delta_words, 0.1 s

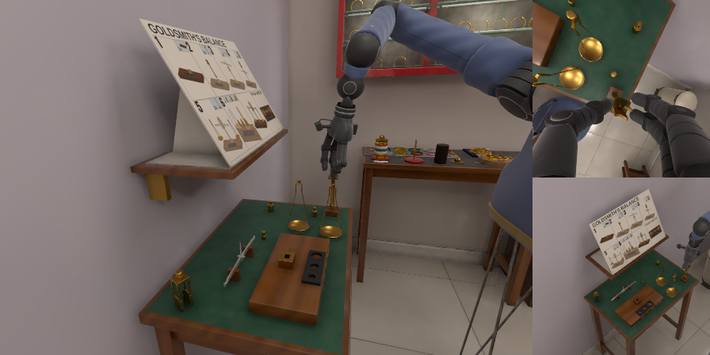R 206 292 900, -13 98 14, -9 -16 98, 29, tips 0 -26 177, 15 26 178, -15 26 178. Base. Camera 462, -1 33 94, 100 4 0

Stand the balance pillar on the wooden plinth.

R right 1 down 3 tipaway 0 close 9t500505500i500495500m500495500 B500500500
